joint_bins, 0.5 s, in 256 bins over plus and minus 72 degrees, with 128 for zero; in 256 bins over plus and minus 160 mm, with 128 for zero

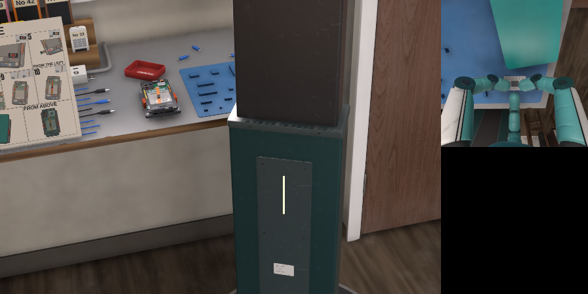R joints 4 -8 102 40 -94 91, 333 55 13, 0 0 -100, -4 -100 0, 17, tips 0 -17 136, 14 8 137, -15 8 136. Torso joints 821. Base. Camera -1395 -237 979, 80 24 -55, 26 -96 -5

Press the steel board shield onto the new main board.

128 129 123 128 132 125 29 128 128 128 128 128 128 128 128 128 128 128 128 128
